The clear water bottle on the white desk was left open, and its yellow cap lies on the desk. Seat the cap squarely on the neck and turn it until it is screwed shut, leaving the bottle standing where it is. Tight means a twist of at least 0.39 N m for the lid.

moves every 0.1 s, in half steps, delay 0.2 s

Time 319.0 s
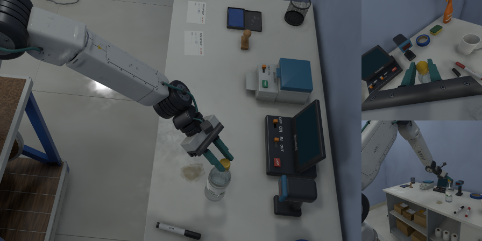C559 R549747364567555450440500420030

hold
R500504500
R500502500502500502512
hold
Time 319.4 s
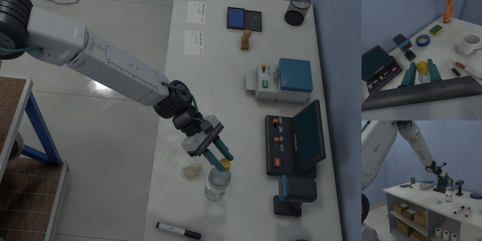C559 R549747364567555450440500420030

R500500500500500500500
hold
R500498500502500502500
R500496498511500514500
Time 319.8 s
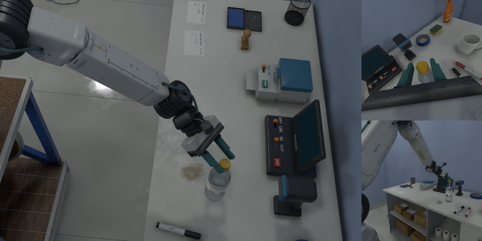C559 R549747364566556450440500420042

R498492498517500523500
R498490500521500527500
R498492504523500529500
R498494504523500531500
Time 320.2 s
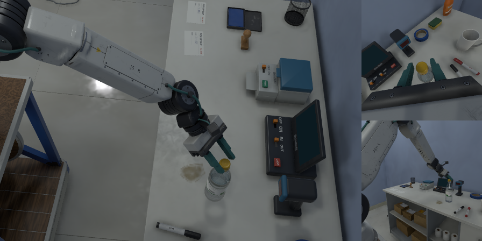C559 R549746363559567455440500420042

R496496502523500531500
R496498504523500529500
R496500504523500529474
R496502504523500529500
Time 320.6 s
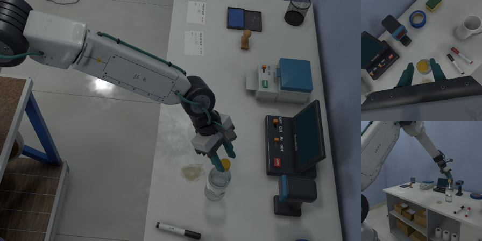C559 R548745364542585468439500421042

R496502504523500529500
R498502502523500531500
R498502500521500531500
R498502502521500529500
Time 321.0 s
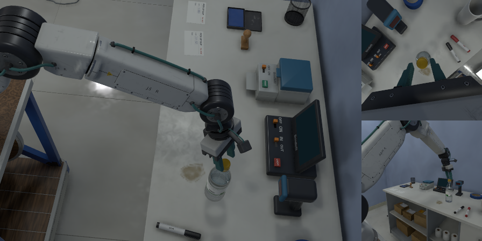C559 R548745365521596484439501421030

R498500500521500527500
R500502500513500517500
R500502500504500506500
R500504500
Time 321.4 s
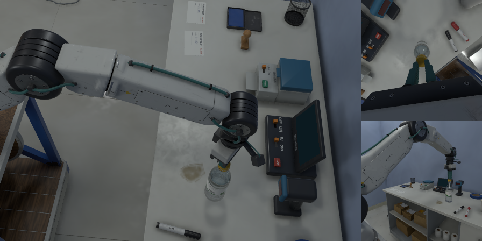C559 R548745365500600500439500420016

R500510498
R500518500
R498524500
R498536500
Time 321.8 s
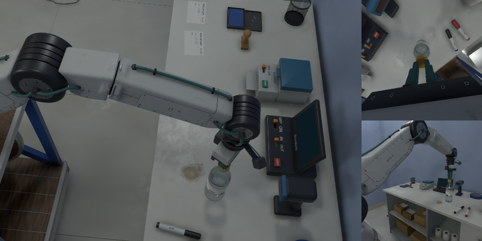C559 R547746365499600500439500421016

R498546500500508502500
R498548500500544502500
R498550500500582502500
R498548500500598504500
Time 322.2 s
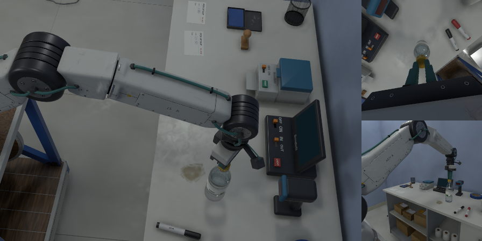C559 R547747365501600500434501425016

R498548500500602504500
R498548500500604504500
R498548500500602504500
R498548500500602502500
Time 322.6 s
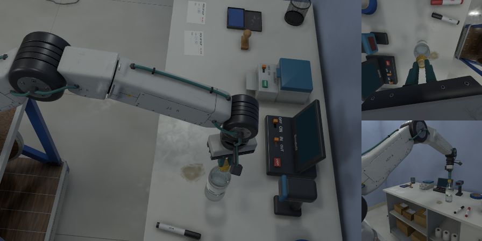C559 R548747365501600500401501488016

R496548500500602502500
R496548500500602504500
R496548500502604504500
R496548500500604504500
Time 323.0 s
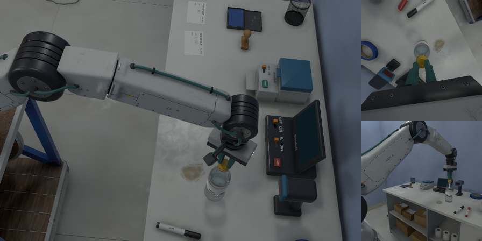C559 R548747365501600500420501561016

R496546500500602504500
R496546500500602504500
R496546500500604504500
R496546502500604504500
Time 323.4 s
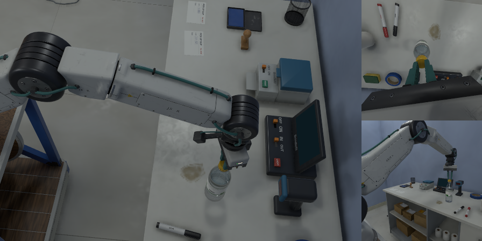C559 R548747365501600500486500599016

R496546502500602502500
R496546502500602502500
R496546502502604504500
R496546502502604504500
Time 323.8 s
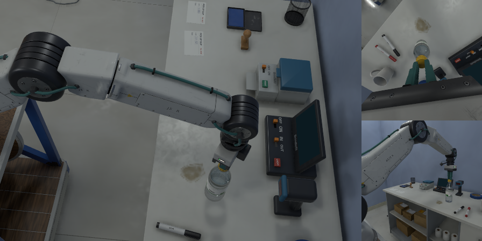C559 R548747365501600500559500581016

R496544502500602504500
R496544502500602504500
R496544502500596502500
R498544502502560502500
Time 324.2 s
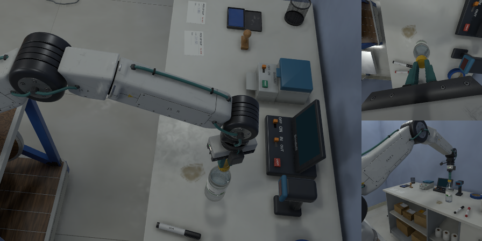C559 R548747365501600500599500516016

R498544502502522504500
hold
hold
R496556502500500502500
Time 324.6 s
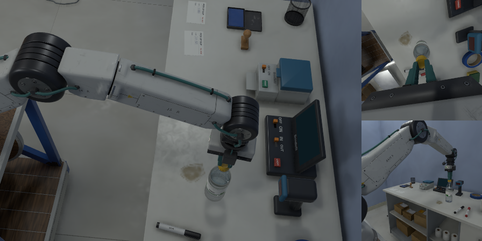C559 R548747365500600500598500480016

R496564502500508502500
R496568502500546504500
R496568502500584504500
R496568502502584504500
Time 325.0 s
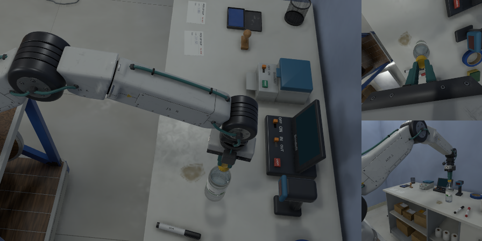C559 R548747365501600500596499474016

R498566502502564504500
R498566502500542504500
R498566502500524504500
R498566500500512504500
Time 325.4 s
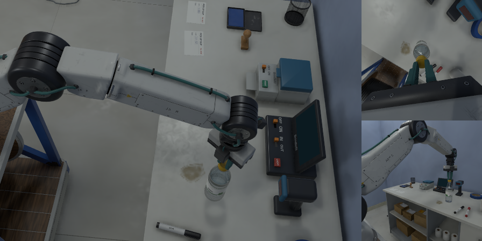C559 R547747365501600500570499429016

hold
hold
R498528500
R500492500502506502540
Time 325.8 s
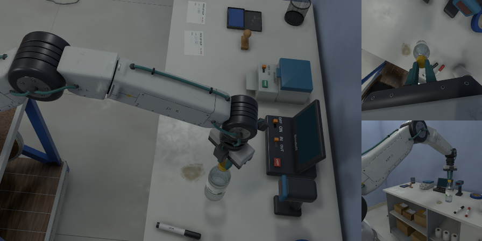C559 R547747365501600500566499425016

R498470502504508492540
R496456504507510482540
R490454504513510471540
R484456507516510463540
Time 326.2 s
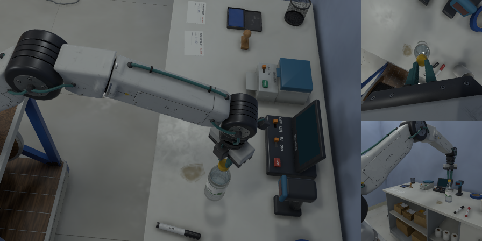C559 R547743365504600502563499423016

R476454509518510459540
R470462511520508459540
R462464512520508459540
R457468514520508459540
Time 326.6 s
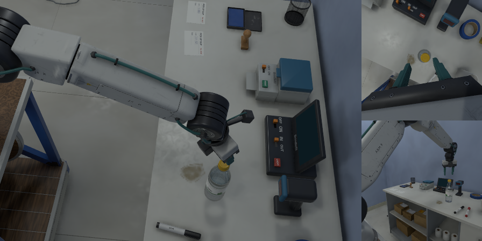C559 R543734367532594514556493418056

R451470512522506459530
R449472512522506461500
R450474510518506465500
R456480510515504471500
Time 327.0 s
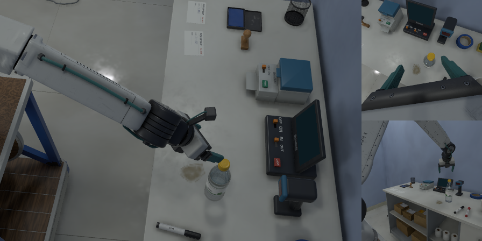C559 R533727370560576525549490413096

R466486508511502479500
R478490505507500486500
R490494502506500492500
hold
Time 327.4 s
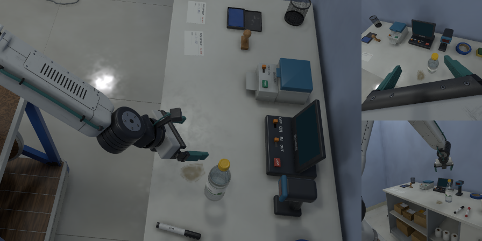C559 R524723371574561530544490411110

hold
hold
hold
hold
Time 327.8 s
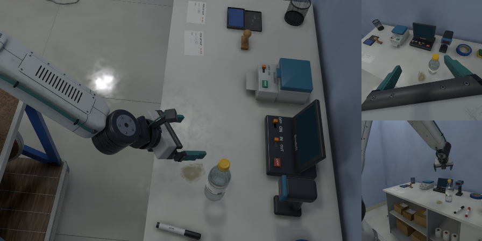C559 R524723372575558531544491411110

hold
hold
hold
hold
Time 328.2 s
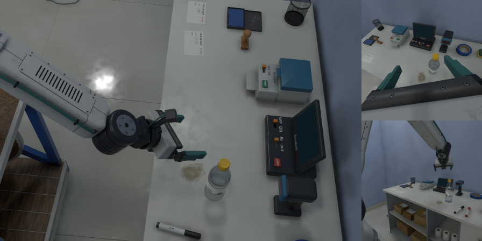C559 R524723372575558531544491411110

hold
hold
hold
hold
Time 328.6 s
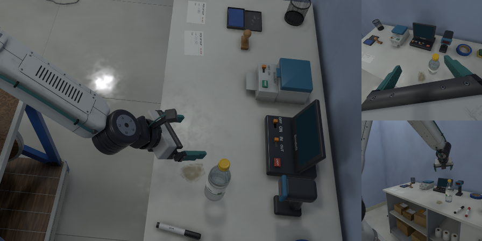C559 R524723372575558531544491411110

done
